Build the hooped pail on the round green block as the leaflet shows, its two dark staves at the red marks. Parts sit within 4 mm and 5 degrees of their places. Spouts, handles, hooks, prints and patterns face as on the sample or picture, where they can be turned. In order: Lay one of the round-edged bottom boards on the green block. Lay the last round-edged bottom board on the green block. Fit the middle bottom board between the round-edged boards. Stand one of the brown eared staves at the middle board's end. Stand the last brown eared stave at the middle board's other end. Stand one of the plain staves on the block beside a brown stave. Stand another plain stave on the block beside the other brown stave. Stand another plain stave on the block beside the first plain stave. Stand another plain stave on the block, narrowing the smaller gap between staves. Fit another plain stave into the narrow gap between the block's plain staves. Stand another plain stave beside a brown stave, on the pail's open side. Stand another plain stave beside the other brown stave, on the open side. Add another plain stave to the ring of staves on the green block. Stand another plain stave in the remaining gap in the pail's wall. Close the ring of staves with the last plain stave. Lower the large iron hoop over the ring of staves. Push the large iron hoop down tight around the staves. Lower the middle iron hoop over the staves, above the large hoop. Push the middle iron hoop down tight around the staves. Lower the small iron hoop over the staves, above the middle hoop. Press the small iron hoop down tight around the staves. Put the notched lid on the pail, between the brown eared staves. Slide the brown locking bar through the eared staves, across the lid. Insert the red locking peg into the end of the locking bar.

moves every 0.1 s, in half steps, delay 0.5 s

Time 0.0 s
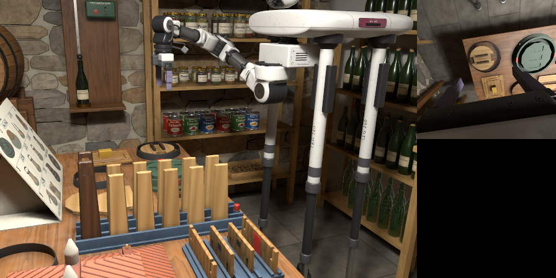C516 R457555616500600500542501409110e513520683

hold
R500494500
R500480500e500482500
R500462500e500464500
R500450500e500452500
R500448500e500452498
R500450500e500454498
R500462500e500458502
R500480500e501470504
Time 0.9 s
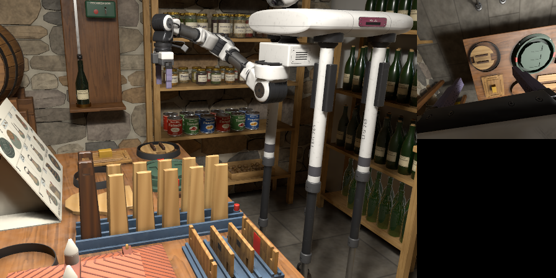C516 R457551616500600500542500409110e513516683

hold
hold
hold
hold
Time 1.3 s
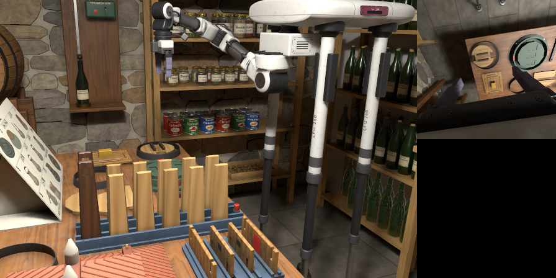C516 R457541616500600500542501409110e513507683

R490514484500514500460
R475534467500530500460
R457558442500550500460
R445574427500564500500e431524453
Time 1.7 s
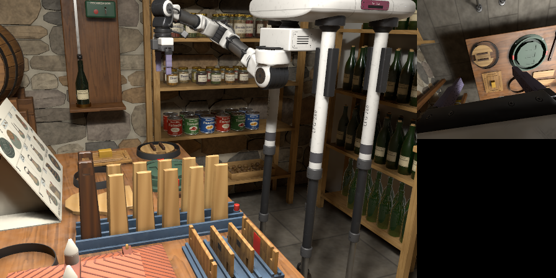C516 R457541616500600500542500409110e513505683

R438586414500574500500e417534440
R435590411500578500460
R435590411500580502472
R438590412500580502500
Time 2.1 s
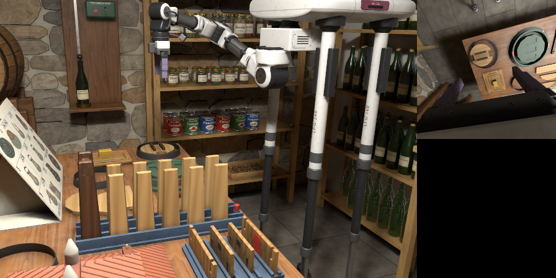C516 R452547610500600500524500403110e508505679

R437590410499578502500
R435590411499578502500
R436588415500576502500
R442584422500572502500
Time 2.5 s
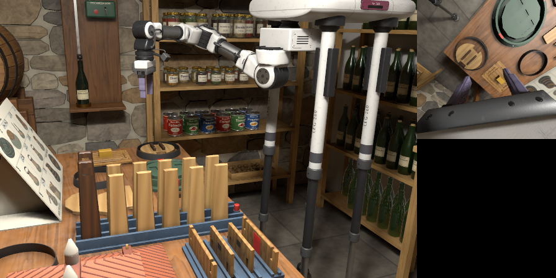C516 R439565592501600501471501404070e492510665

R457570442500556502500
R475554465499538502500
R490530486499520502500
R497512497
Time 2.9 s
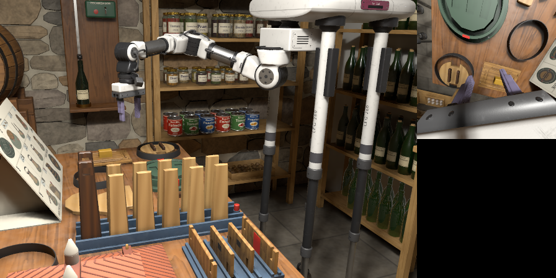C516 R427582575501600501426501433058e479517647

hold
hold
B500501500
B501504499
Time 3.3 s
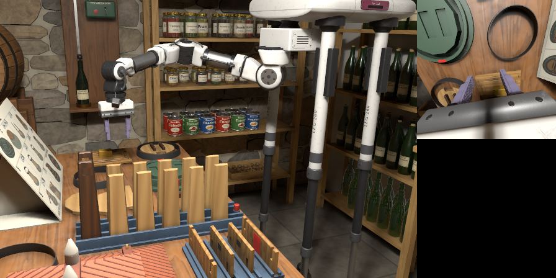C516 R421594566500600500409500458058e475523638

B503509499
B505515498
B507520498
R500500498 B508525496
B509529496
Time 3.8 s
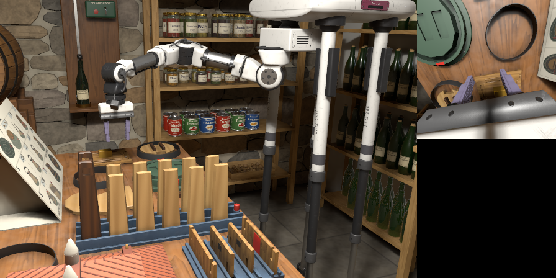C516 R421594566500600500409500458058e475524637

B510533495
B511536495
B512539495
B513542495
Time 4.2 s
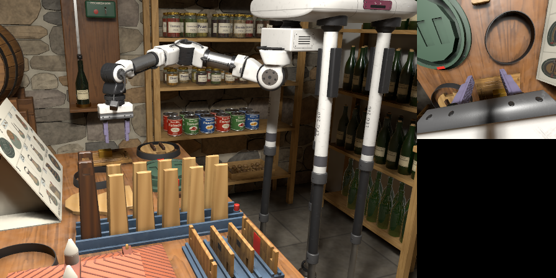C516 R421594560500600500409500459058e476524630

B514544494
B515545493
B515546494
B515546494
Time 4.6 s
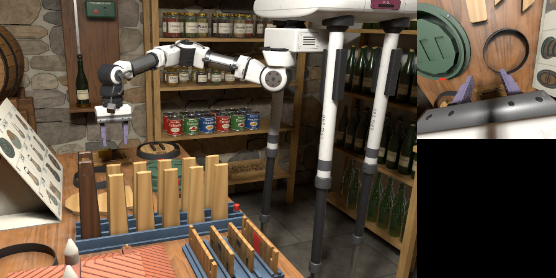C516 R421594549500600500408500460058e477524618

B515546494
B514545494
B514544494
B513541494
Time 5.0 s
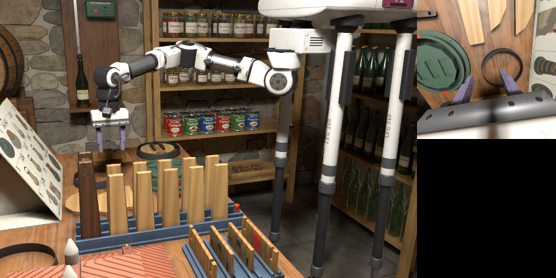C516 R422594534500600500408500462058e479524601

B512538494
B511535495
B510532496
B509528497
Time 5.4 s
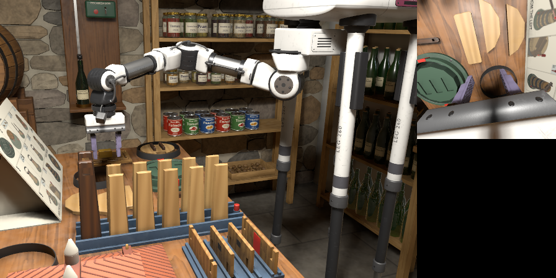C516 R422594517500600500407500463058e480524584

B507523497
B506518497
B504513498
B503509499
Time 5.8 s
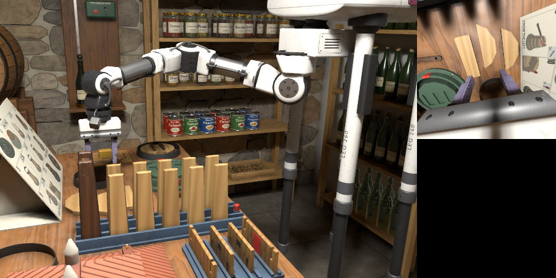C516 R422594504500600500406500465058e481524571

hold
hold
hold
R500516502
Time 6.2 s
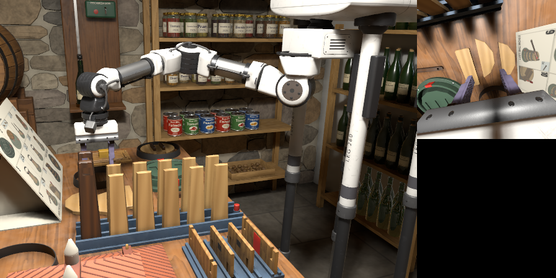C516 R422594497500600500406500465058e482524563

R500532500
R498546500
R498548500500502500500
R500540500
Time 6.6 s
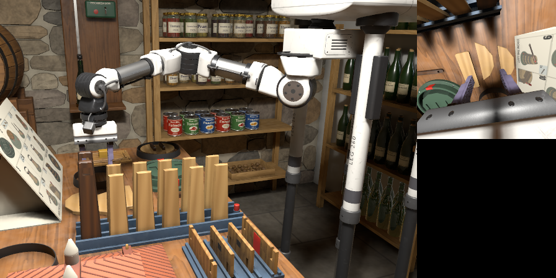C516 R422594495500600500406500465058e482524562

R500528500
hold
R500504500
hold
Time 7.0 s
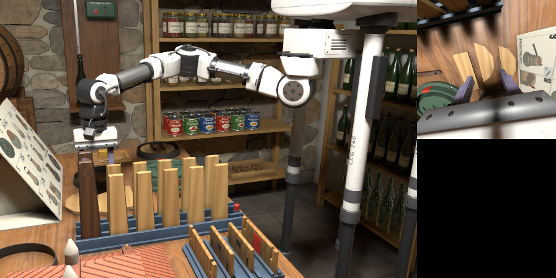C516 R422601496500600500406500466058e481527562

hold
hold
R501520498500502498500
R501542498500504498500
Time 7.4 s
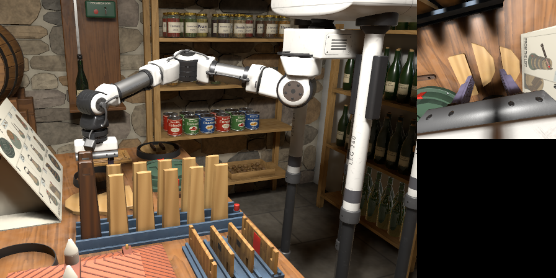C516 R422605495500600500406500466058e481529562

R501562496500504498500
R501564498500504500500
R502554500
R502536500
R500518500
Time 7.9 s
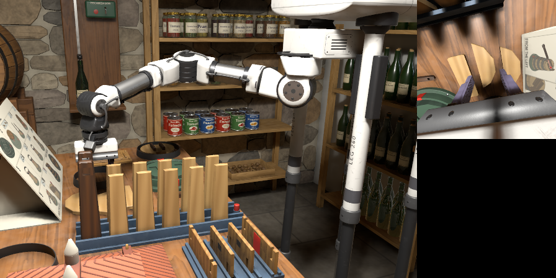C516 R422609495500600500405500468058e480532561

hold
hold
R500500500500500500460
R500500500500500500460
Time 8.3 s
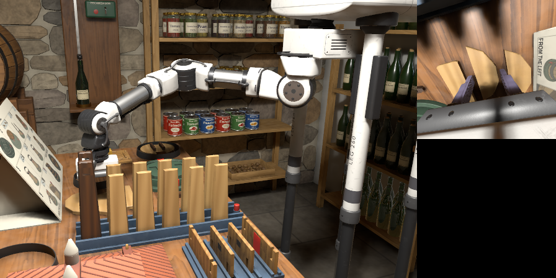C516 R422620495501600500405501469058e479537560

R500500500500500500460
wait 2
R500500500500500500460
R500500500500500500490
R500500500500500500490
R500500500500500500490
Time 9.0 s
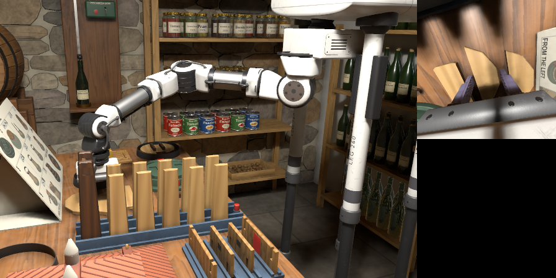C516 R422621495501600500405501469052e479538560

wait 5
R500480500
R500458502
R507436511
R516430525
R531440552
R548462579
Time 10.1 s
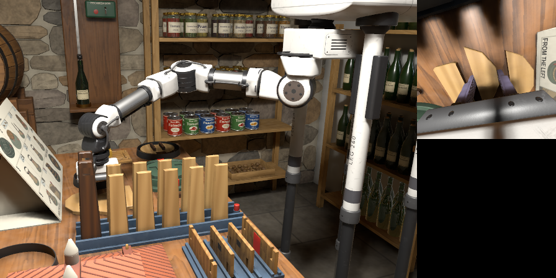C516 R422620495501600500405501469047e479537560

R559482599498498499500
R564492604
R565496606
R567496605
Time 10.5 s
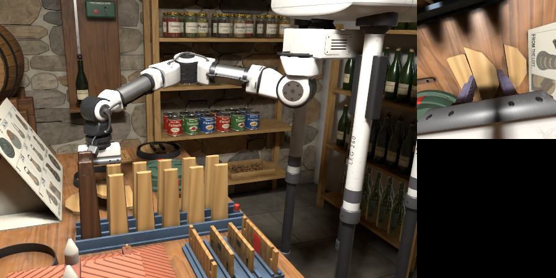C516 R426607500500600500405500469047e483529567

R565496606
R564496602500498500500
R554500586
R541504566
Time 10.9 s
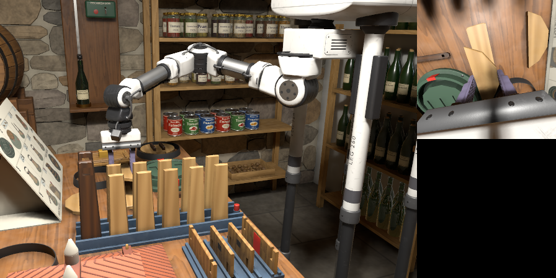C516 R438605520500600499405500468047e495524587

R524512539
R511518518
R503514503
R500506500
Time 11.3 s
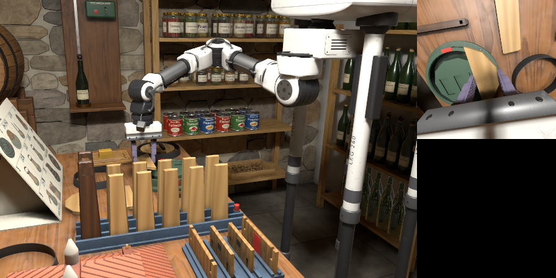C516 R450604540500600499405499467047e512520603

hold
hold
hold
R498516499500498500500
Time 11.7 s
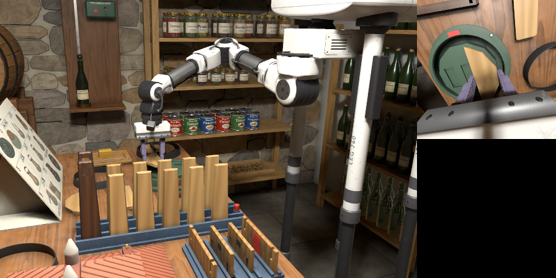C516 R454607546500600499405500467047e516521606

R498530499
R498534499
R498524500
R500516500
R498512500
R498510500
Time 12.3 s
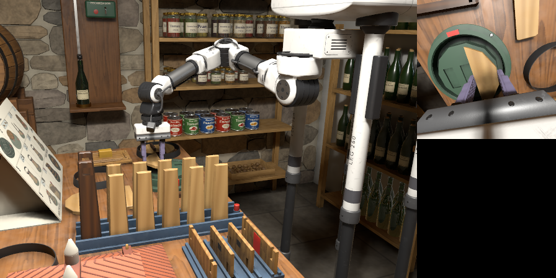C516 R453609546500600499406500467047e515523606

hold
R498508500
hold
hold
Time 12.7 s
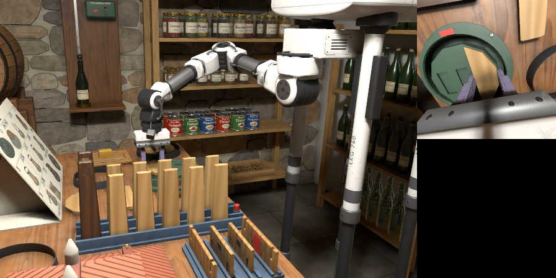C516 R453613545500600500406500467047e514524606

R500504500
R500502500500498500511
hold
R500500500
hold
R500496498
R500478498
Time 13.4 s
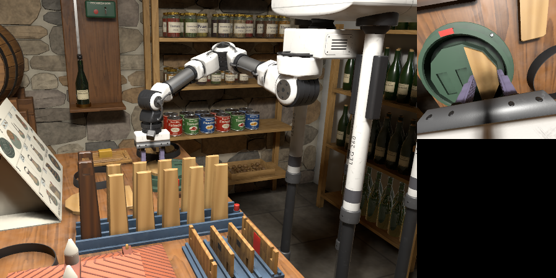C516 R453613545500600500406500466047e514524606

R497458495
R481454480
R459464458
R432480432
